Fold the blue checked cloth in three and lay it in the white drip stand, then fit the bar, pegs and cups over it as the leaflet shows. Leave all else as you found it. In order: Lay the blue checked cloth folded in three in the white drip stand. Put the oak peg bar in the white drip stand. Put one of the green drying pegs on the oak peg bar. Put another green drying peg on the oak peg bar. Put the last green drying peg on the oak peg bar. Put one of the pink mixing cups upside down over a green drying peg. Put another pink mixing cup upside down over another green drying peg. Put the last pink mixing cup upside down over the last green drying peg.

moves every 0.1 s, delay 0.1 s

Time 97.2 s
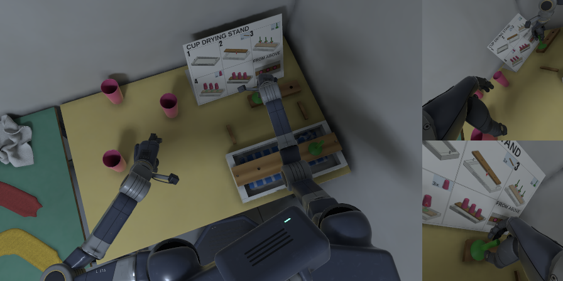C572 R550819408500600500512500599025t515527624i524567625m506566625r490540566l479539560e571780308 L450776326501599515495515401088t515504624i523402625m506402625r490460566l479461559e401734229

Rt500504500i500496500m500495500
Rt500504500i500496500m500495500
Rt500504500i500496500m500495500
Rt500504500i500496500m500495500
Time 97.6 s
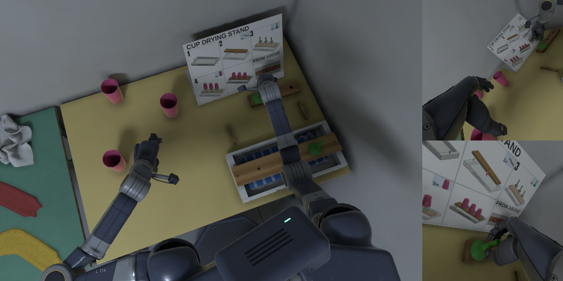C572 R550820408500600500512500599014t515532624i524562625m506560625r490540566l479539560e571780308 L450776326501599515495515401088t515504624i523402625m506402625r490460566l479461559e401734229

Rt500504500i500496500m500495500
Rt499499500i500496500m500499499
Ri500495500m500500499
Ri500495500
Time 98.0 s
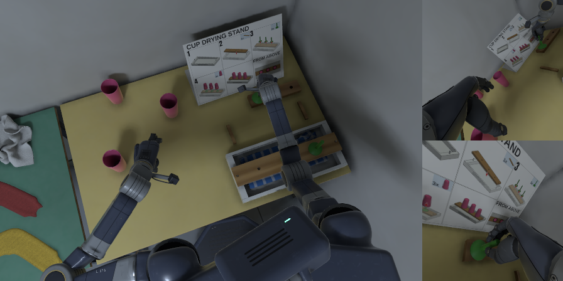C572 R550819408500600500512500599008t515534625i524557625m506557626r490540566l479539560e571780308 L450776326501599515495515401088t515504624i523402625m506402625r490460566l479461559e401734229

Rt500505499i499500500m500498500
Rt501511497i499499498m500496498r500500498l500500499
R501497499t502513496i499498498m500495498r500500497l500500497
R501484499t501511497i499496499r500500497
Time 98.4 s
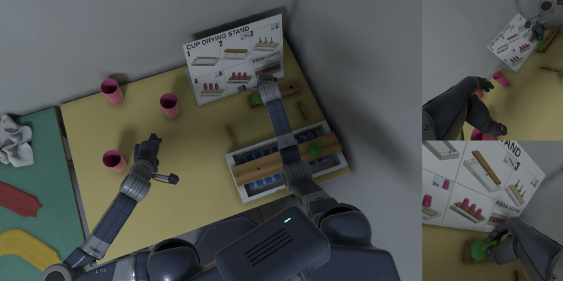C572 R550819408500600500512500599007t515534624i524556625m506557625r490540566l479539559e571780308 L450776326501599515495515401088t515504624i523402625m506402625r490460566l479461559e401734229

R501470497i499495499m499494498r500500497l501500497
R500460487t500509497r500500497
R499459474r500500497l501501498
R499472458t500510497m500494497r500500497l500500498
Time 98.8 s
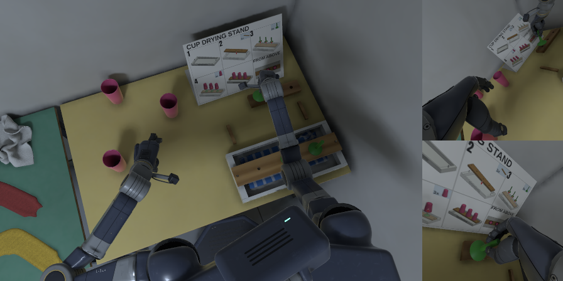C572 R550809406500600500512500599006t516536624i524555625m506556626r490540562l479539556e571780308 L450776326501599515495515401088t515504624i523402625m506402625r490460566l479461559e401734229

R498487445t500511497i498495498l500500498
R498496438t501512496i498494497m500493496r500501497l500500498
R498498437t501513495l500501498
R498498438t501513496
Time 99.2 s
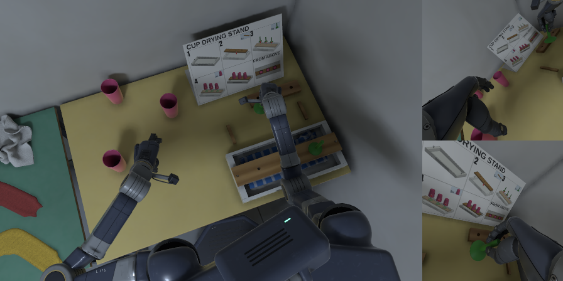C572 R549801385500600501512499599005t515535624i523555625m506556625r490540558l479540553e572789296 L450776326501599515495515401088t515504624i523402625m506402625r490460566l479461559e401734228

R498498438r500501499l500501499
R498499438t500513496l500501499
R498499437
R498499437r499502499
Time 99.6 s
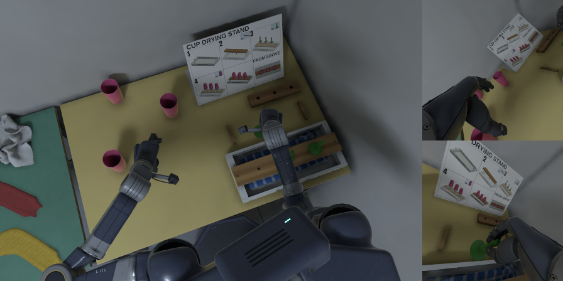C572 R547800358500600501512499599005t515536624i523555625m506556625r490541557l478541551e575797277 L450776326501599515495515401088t515504624i523402625m506402625r490460566l479461559e401734229

R498499439
R498502445
R499506454
R500513472
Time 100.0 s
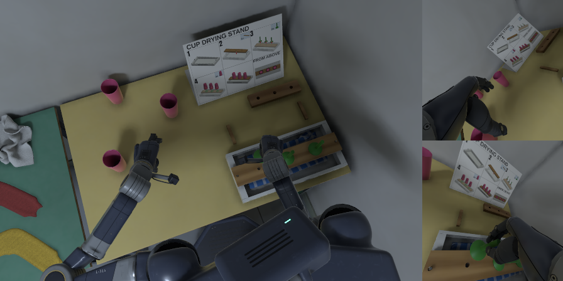C572 R546800333500600501512499599005t515536624i523555625m506556625r490543556l478542551e580799259 L450776326501599515495515401088t515504624i523402625m506402625r490460566l479461559e401734229

R500517489t500511496i499495498
R500513497t500509497m500494497
Rt499508498i499496499
hold
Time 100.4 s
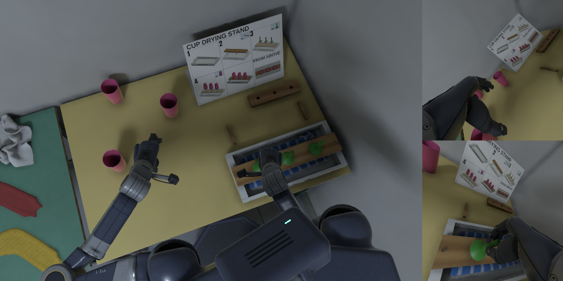C572 R546805326500600500512500599005t515535624i523555625m506556625r490543556l478542551e584798249 L450776326501599515495515401088t515504624i523402625m506402625r490460566l479461559e401734229

Rm500495498
hold
R501502500
R500504500
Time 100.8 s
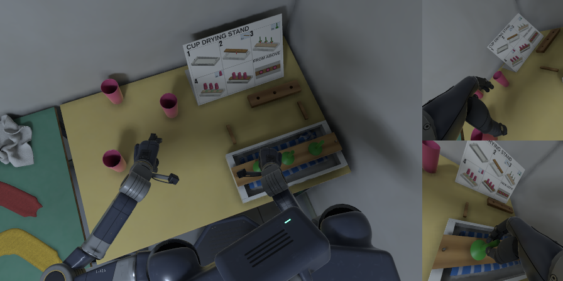C572 R546805326500600500512500599006t515535624i523555625m506556625r490543556l478542551e584798249 L450776326501599515495515401088t515504624i523402625m506402625r490460566l479461559e401734229

R500505500
R501505499
R501505499
R501505499
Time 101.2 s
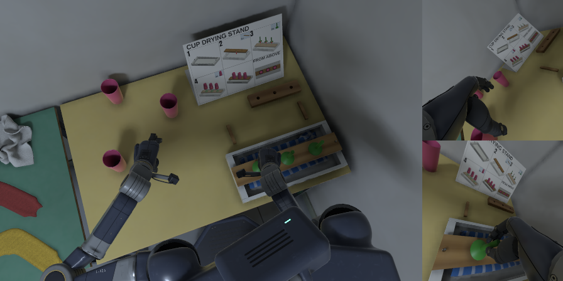C572 R545808326500600500512500599006t515535624i523555625m506556625r490543556l478542551e584798248 L450776326501599515495515401088t515504624i523402625m506402625r490460566l479461559e401734229

R501505499
R501506500
R501505500
hold
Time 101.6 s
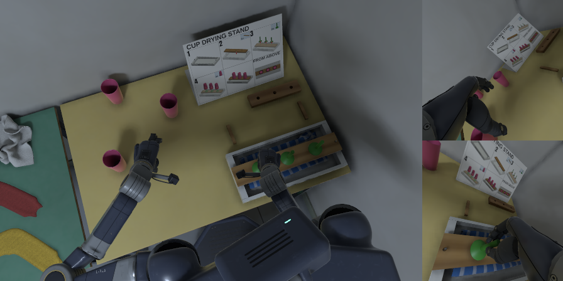C572 R545810326500600500512500599006t515535624i523555625m506556625r490543556l478542551e585797246 L450776326501599515495515401088t515504624i523402625m506402625r490460566l479461559e401734229

R501500499
hold
hold
R501499499t500506498i500498499m500496498 L487502500500494498500
R501498499t500501500i500499500m500499500 L472505502499487496500
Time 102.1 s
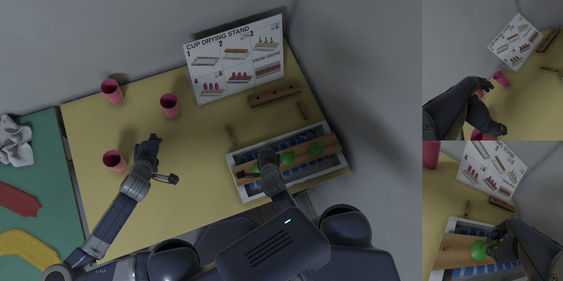C572 R545811326500600500512500599006t515535624i523555625m506556625r490543556l478542551e585797245 L450776326501599515495515401088t515504624i523402625m506402625r490460566l479461559e401734229

Rt500499500i500501500m500501500 L459507503499481494500
R501496499t500498500i500503500m500502500 L450508504499477492500e504507486
R501489499t500497500i500504500m500504500 L445509504498475492500
R501480500t500495500i500506500m500506500r500500501l500500501 L443510504498475492500
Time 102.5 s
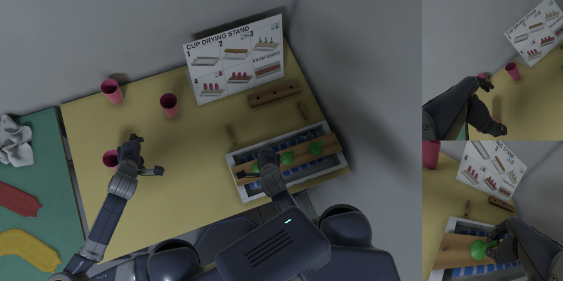C572 R545810326500600500512500599009t515533625i524557625m506558626r490543556l478542551e585797246 L434779327506599514522513403088t515504624i523402625m506402625r490460566l479461559e403738223

R500469501499500501500t500488500i500514500m500513500r500498504l500500503 L443510504498474491500e502508499
R500462501t500481500i500521500m500519500r500499503l500499503 L446510504498475492500e500504504
R499472502498501501500t500477500i500524500m500523500r500498506l501498505 L465508503499483495500e500505506
R498487503497502502500t500484500r500500504l501499503 L485506501500492498500e500504502
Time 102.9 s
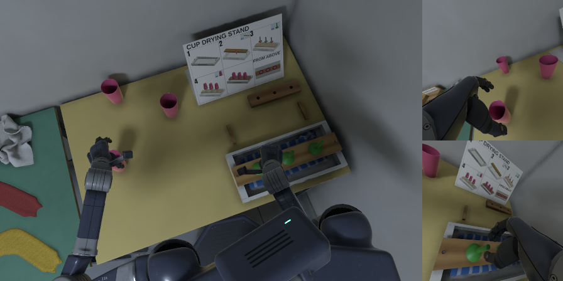C572 R545798326499600500512500599036t515521625i524572625m506572626r490541559l478541554e581799257 L409784329514598515558504418088t515504624i523402625m506402625r490460566l479461559e404741222

R498494504496502503500r500500504l500500503 L495504499500497500500
R499495504497502502500r500500502l500500502 L497504499500498501500
R498495504497502502500r500500502 L496505500500498500500
R497494504497502502500l501500501 L495505500500497499500
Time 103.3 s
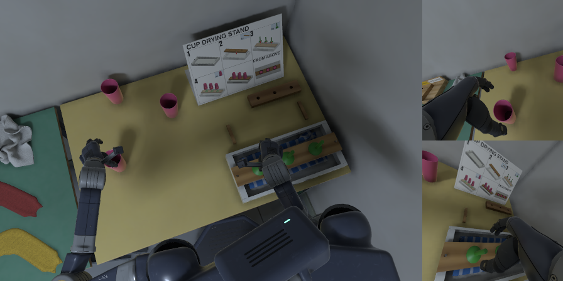C572 R544793328496600495515505599068t515505625i524588625m506588626r490541564l478540558e577799266 L404786330515598516564502424088t515504624i523402625m506402625r490460566l479461559e404742223

R498493505497503502500r500500501l501500501e490497513 L495505500500497499500
R498494505497502502500r500499501e485497508 L496505500500497499500
R497494505498502503500l500499501e479498504 L496505499
R498492506499502503500e470497501 L495505499500498500500
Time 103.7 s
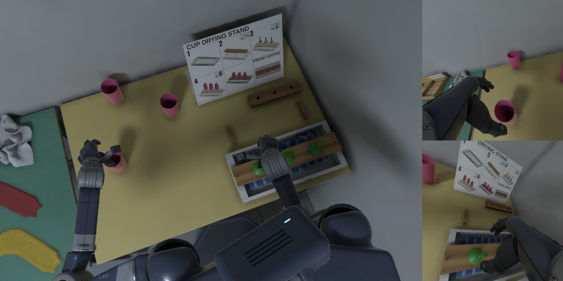C572 R542791330493599491518511598068t515505625i524588625m506588626r490541565l479540559e572797271 L401789330516597516568501427088t515504624i523402625m506402625r490460566l479461559e404743223

R498492505498502502500e463494495 L495504499500497499500
R495496504494503503500e454489493 L496507500500497499500
R490494512489507507500e436477501 L498514500
R484491520485510511500e424462512 L500520500
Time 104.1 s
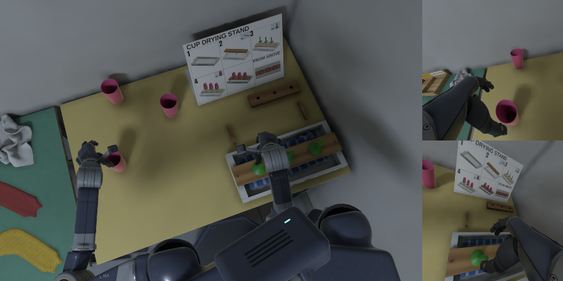C572 R540788333488598486521516596068t515505625i524588625m506588626r490540566l478539560e557795270 L399792330517597517570500429088t515504624i523402625m506402625r490460566l479461559e405745224

R480489525483512513500e426449522 L501515500
R479488527481513514500e440443529
R479486528481513514500e455440533
R479485528481513514500e467438533
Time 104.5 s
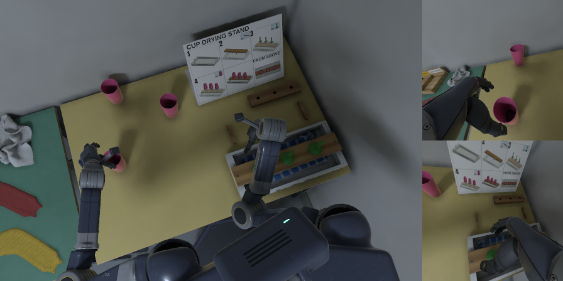C572 R530784342466587465530545584068t515505625i524588625m506588626r490540566l478539560e527774279 L398798331517597517571500429088t515504624i523402625m506402625r490460566l479461559e406748224

R479486528481513514500e476436533
R478486528482514515500e486435533
R478486527482514515500e496437532 L501499499
R478487526481513514500e506441533
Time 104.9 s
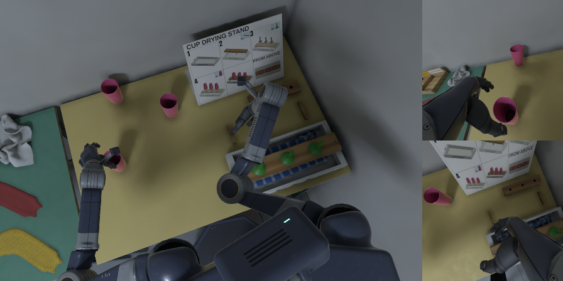C572 R519777354441564452531574560068t515505625i524588625m506588626r490540566l478539560e516747294 L398798331516597517571500429088t515504624i523402625m506402625r490460566l479461559e406748224

R478488526481513514500e515449533
R477487526482513514500e522463533
R477487526482513514500
R478488525481513514500
